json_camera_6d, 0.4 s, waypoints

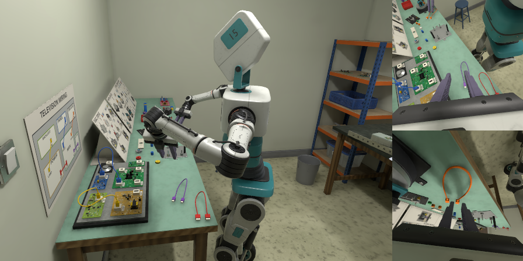R -156 -8 1823, -43 84 -34, 83 22 -51, 24. L -115 102 1069, 10 56 82, 98 10 -19, 42. Base. Camera 1565, 2 -93 -37
{"right": {"position": [-0.156, -0.008, 1.823], "rotation": [0.352, 0.497, 0.793, 0.833, 0.221, -0.508], "gripper": 0.024}, "left": {"position": [-0.115, 0.102, 1.069], "rotation": [0.191, -0.823, 0.534, 0.977, 0.105, -0.187], "gripper": 0.042}, "base": [0.000, 0.000, 0.000]}

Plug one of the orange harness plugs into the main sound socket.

{"right": {"position": [-0.172, 0.013, 1.806], "rotation": [0.344, 0.486, 0.803, 0.839, 0.225, -0.496], "gripper": 0.024}, "left": {"position": [-0.115, 0.102, 1.069], "rotation": [0.190, -0.823, 0.535, 0.977, 0.104, -0.187], "gripper": 0.042}, "base": [0.000, 0.000, 0.000]}
